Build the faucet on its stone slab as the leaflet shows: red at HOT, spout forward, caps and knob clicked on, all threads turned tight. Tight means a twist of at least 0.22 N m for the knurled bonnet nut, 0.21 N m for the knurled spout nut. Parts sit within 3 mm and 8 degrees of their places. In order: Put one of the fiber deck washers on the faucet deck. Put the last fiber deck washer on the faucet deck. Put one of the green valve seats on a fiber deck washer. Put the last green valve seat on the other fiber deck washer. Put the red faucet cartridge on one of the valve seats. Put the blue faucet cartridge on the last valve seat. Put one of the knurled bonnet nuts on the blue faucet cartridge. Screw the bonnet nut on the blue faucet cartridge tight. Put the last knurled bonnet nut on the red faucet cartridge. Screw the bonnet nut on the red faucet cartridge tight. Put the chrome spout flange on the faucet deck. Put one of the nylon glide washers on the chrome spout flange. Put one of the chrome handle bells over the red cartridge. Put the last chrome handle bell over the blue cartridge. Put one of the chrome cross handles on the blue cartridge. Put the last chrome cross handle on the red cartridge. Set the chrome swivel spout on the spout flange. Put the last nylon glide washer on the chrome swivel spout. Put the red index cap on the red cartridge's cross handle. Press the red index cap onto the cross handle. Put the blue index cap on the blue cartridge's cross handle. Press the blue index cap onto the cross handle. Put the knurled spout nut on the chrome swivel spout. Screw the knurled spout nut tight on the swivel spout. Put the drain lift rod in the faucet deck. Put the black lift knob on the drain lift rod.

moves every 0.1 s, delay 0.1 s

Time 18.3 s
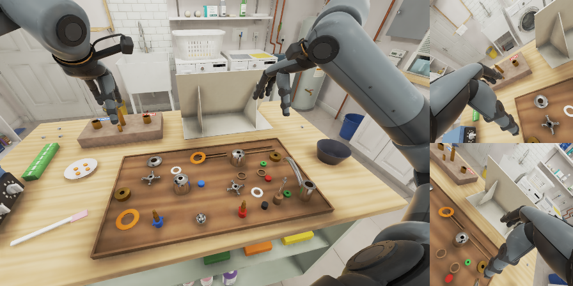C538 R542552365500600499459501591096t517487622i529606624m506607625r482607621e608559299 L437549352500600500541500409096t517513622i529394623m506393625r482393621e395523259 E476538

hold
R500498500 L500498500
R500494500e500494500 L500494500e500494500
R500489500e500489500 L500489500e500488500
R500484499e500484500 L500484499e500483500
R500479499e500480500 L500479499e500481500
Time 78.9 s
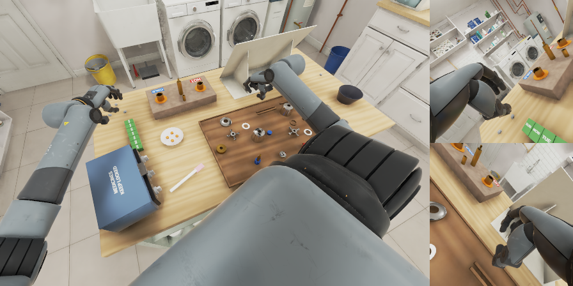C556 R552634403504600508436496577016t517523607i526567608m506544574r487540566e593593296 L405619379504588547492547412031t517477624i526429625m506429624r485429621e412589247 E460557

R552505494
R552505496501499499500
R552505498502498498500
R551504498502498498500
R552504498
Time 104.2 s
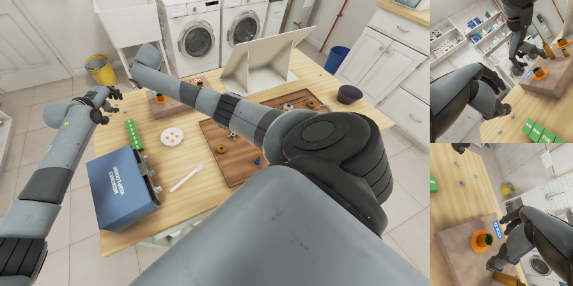C556 R437630412527594520423509563091t517492623i529604624m506594625r487541567e513585332 L405619379504588547492547412031t517477624i526429625m506429624r485429621e412589247 E460557

hold
hold
R507490497
R517482493499500501500t500502501i499492502m500498500
R533486487499499502500t500508502i499487502m500492500
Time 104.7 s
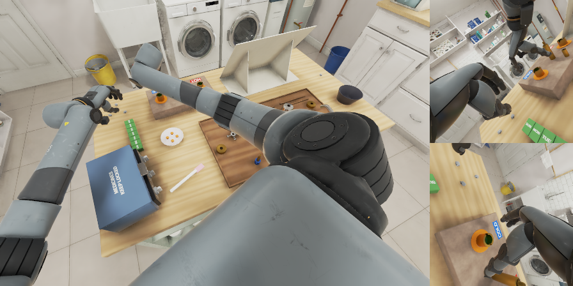C556 R439628411527594520423508563096t517487622i529606623m506607625r487541567e518587333 L405619379504588547492547412031t517477624i526429625m506429624r485429621e412589247 E460557

R546496482498499502500t500511501i498484501m500488499
R552501479498499502500t500513501i499488500m500489500
R552501479497499501500i499490500m500489500e555516490
R551501479497499501500i499489500m500488500
R550501480497499502500i499489500m500488500
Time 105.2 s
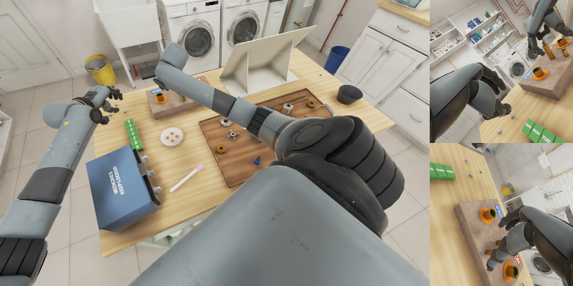C556 R463625401522596518421507561070t517503626i527586625m506591625r487541567e546597328 L405619379504588547492547412031t517477624i526429625m506429624r485429621e412589247 E460557

R550501479497499502500t500502498i499489500m500488500
R551501479497499501500t500508499i499488500m500488500
R551501479497499501500t500511500i499489500m500488500
R551501479497499502500t500512500i499494500m500488500
R551501479497499502500t500512500i500497500m500495500
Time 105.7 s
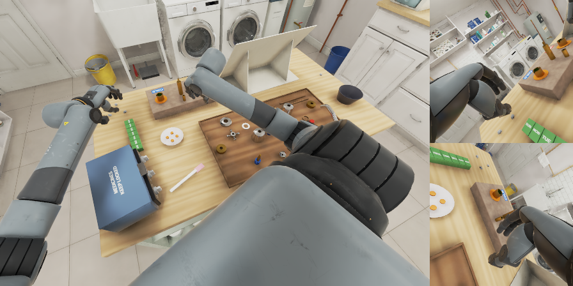C556 R490626390518597514420506559042t517512624i525568625m506572625r487541567e572599314 L405619379504588547492547412031t517477624i526429625m506429624r485429621e412589247 E460557

R550501479498499502500t500511500m500496500
R550501479498499501500t500511500
R550501479497499501500t500502499i500497499m500496499r500500499
R551501479497499502500t500501500i500499500m500499500r500499500
R551501480497499502500t500501500i500499500m500499500
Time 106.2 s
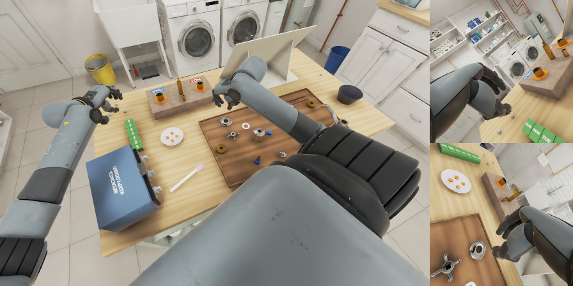C556 R517626378513599511419505558025t517525623i525565625m506566624r487541567e591596294 L405619379504588547492547412031t517477624i526429625m506429624r485429621e412589247 E460557

R551501480498499502500t500508499i500498499m500497499r500500499
R551501479498499502500t500502500i500501500m500501500r500501500
R550501479497499502500t500501500m500501500
R550501480497499502500r500500501
R551502480497499502500
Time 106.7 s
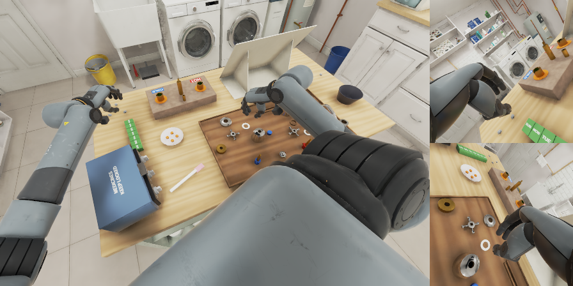C556 R544626367508599507417503556022t517527623i525566625m506566624r487541567e601590271 L405619379504588547492547412031t517477624i526429625m506429624r485429621e412589247 E460557

R550502480498499501500
R550501480498499501500
R550501480497499502500
R550501480497499502500
R550501480498499502500e494502481
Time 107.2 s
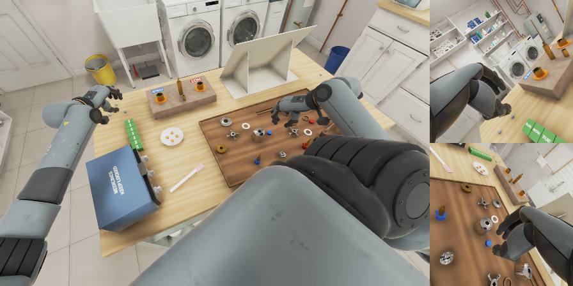C556 R569627357505600504416502554022t517527623i525566625m506566624r487540567e603585257 L405619379504588547492547412031t517477624i526429625m506429624r485429621e412589247 E460557

R550501480498499502500e490508486
R547503481497499502500e494504491
R536511486498499502500e498500495
R523517492
R511513496
